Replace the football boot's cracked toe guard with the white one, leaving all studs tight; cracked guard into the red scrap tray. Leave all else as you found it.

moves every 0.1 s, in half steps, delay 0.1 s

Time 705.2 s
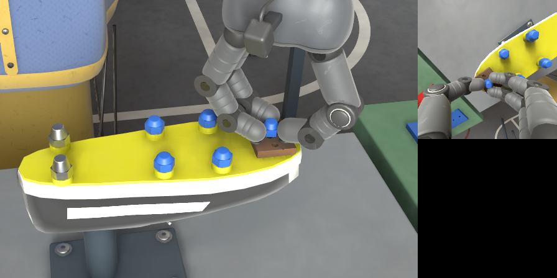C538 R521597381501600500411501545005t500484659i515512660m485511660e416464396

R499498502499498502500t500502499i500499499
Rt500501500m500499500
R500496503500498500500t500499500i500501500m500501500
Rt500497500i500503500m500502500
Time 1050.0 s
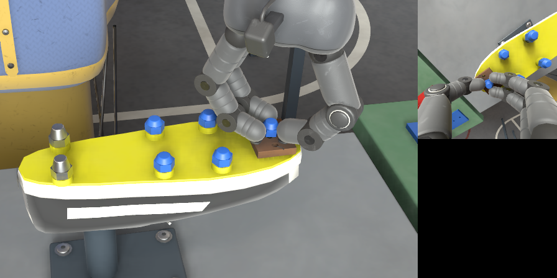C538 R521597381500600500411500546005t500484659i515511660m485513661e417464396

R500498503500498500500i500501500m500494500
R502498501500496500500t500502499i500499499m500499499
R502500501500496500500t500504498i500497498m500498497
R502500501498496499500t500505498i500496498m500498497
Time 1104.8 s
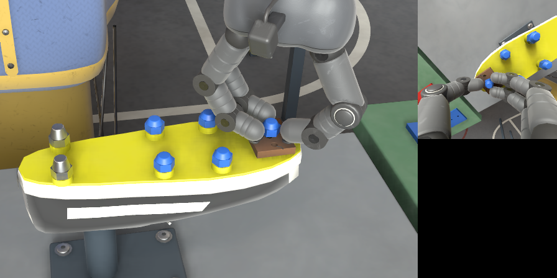C538 R521597381500600500410500543014t500481658i515517660m485517660e417464397

Rm500502500
hold
hold
Ri500499500
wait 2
R499498502
R499498502498502499500t500504500i500496500m500496500
R499498502498504499500t500505500i500495500m500495500
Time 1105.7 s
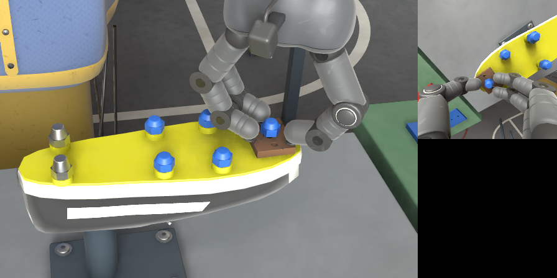C538 R521597381500600500410500543021t500478659i515520660m485521660e417464397

Rt500505500
Rt500504500i500495500m500495500
Rt500503500i500495500m500495500
Rt500503500i500495500m500495500
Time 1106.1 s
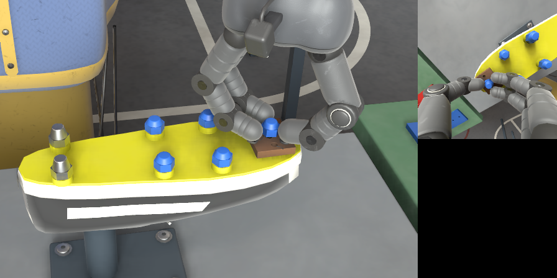C538 R521597381500600499410501544010t500483659i515515660m485516660e416464396

Rt500499500i500495500m500495500
Ri500499500m500495500
Ri500501500m500494500
R499498502500498500500t500503499i500499499m500499499
Rt500505498i500497499m500499498
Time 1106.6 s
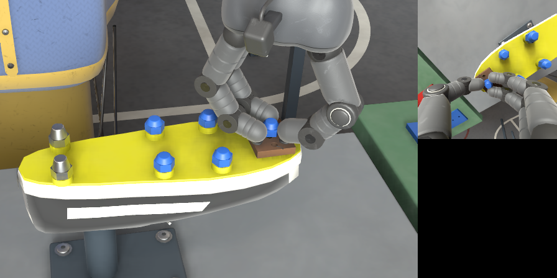C538 R520597381500600499410501544006t500483659i515511660m485511661e416463396

R502500501500498500500t500504498m500499498
R502498501500498500500t500500499i500499500m500499500
R499498502t500497500i500502500m500500501
Rt500496501i500503500m500501501
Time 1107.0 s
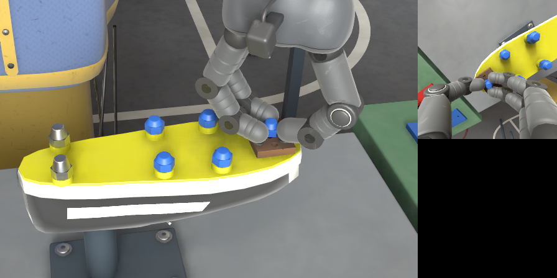C538 R521597381500600500410501543005t500484659i515511660m485512661e416463397

Rt500495500i500505500m500503500
Rt500495500i500506500m500505500
Rt500496500i500507500m500511500
Rt500499500m500511499
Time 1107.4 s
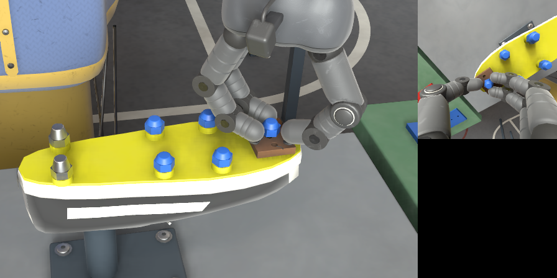C538 R521597381500600500410501543015t500478659i515516660m485515661e416463396

Rm500509499
Rm500503500
Ri500501500m500498500
hold
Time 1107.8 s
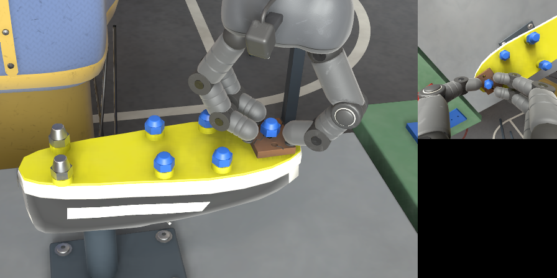C538 R520597380500600500410501543022t500478659i515520660m485524660e416463396

R500496503500502500500m500497500
R500496503500504500500t500504500i500496500m500496500
Rt500505500i500495500m500495500
Ri500495500m500495500
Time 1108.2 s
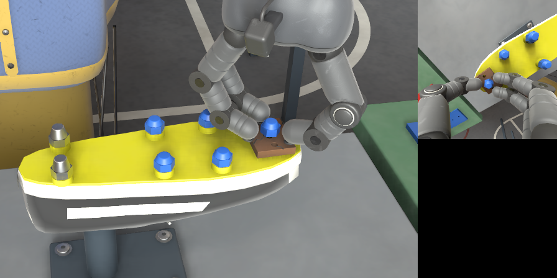C538 R520597381500600500410500544015t500481659i515518660m485519660e416464396

R500498503t500504500i500495500m500495500
Rt500503500i500495500m500495500
Rt500503500i500495500m500495500
Rt500499500i500495500m500495500
